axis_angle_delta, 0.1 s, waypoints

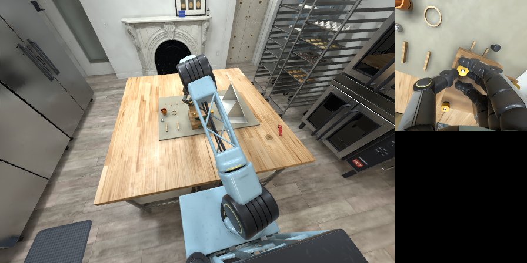R 903 46 1087, 0 0 -100, 34 -94 0, 16, tips 0 -17 174, 30 2 177, 0 22 178, -30 -5 172. Base. Camera 15 187 1791, 62 -14 -77, -22 -98 0

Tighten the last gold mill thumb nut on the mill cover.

position: -0.1 0.5 0.1; rotation: -0.01 0.02 -1.00 25.1; gripper: 0.2; thumb: 0.0 2.3 -1.1; index: 0.0 -1.1 -0.6; middle: 0.0 -2.1 -0.8; ring: 0.0 0.1 0.0
base: 0.0 0.0 0.0
